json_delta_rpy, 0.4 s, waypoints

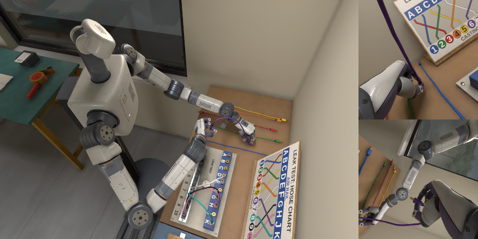R 505 -13 257, 74 55 -38, -58 81 3, 2, tips 18 34 106, 19 57 108, 7 45 62, -10 43 56, -22 42 50. L 709 43 24, 23 -29 -93, -86 38 -34, 1, tips 15 -36 124, 16 -60 125, 7 -44 70, -10 -40 62, -21 -39 56. Base. Camera 476 -655 1203, -12 58 -81, 99 9 -8

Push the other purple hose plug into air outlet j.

{"right": {"position": {"x": -0.8, "y": 3.5, "z": -2.0}, "grip": 0.00, "thumb": {"thumb_x": 0.5, "thumb_y": 11.9, "thumb_z": -5.8}, "index": {"index_x": 3.1, "index_y": -12.7, "index_z": -7.8}, "middle": {"middle_x": 0.0, "middle_y": 0.0, "middle_z": 0.1}, "ring": {"ring_x": -0.1, "ring_y": 0.1, "ring_z": 0.1}, "little": {"little_x": 0.4, "little_y": -0.1, "little_z": -0.1}}, "left": {"position": {"x": 0.0, "y": 0.0, "z": 4.1}, "grip": 0.00, "thumb": {"thumb_x": 2.1, "thumb_y": -12.8, "thumb_z": -4.9}, "index": {"index_x": 2.0, "index_y": 13.0, "index_z": -4.0}, "middle": {"middle_x": 0.0, "middle_y": 0.0, "middle_z": -3.9}, "ring": {"ring_x": 0.1, "ring_y": 0.1, "ring_z": -3.9}, "little": {"little_x": 0.1, "little_y": 0.0, "little_z": -2.9}}}
